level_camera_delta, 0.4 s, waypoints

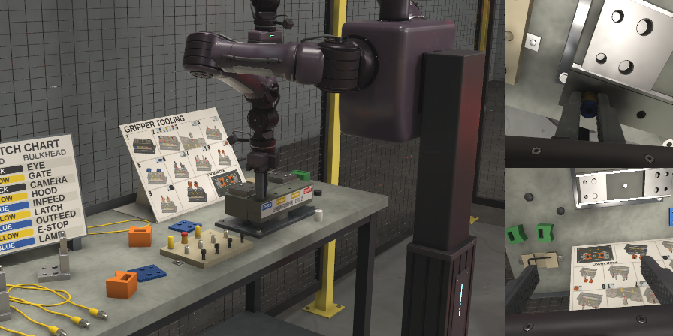R 40 257 2105, 0 100 0, -62 0 -79, 110. L 33 558 1853, 0 100 0, 40 0 92, 15. Base. Camera 657, 0 25 97, 100 -1 0

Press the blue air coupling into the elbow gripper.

R500500500 L500501500500500500516 B500500500
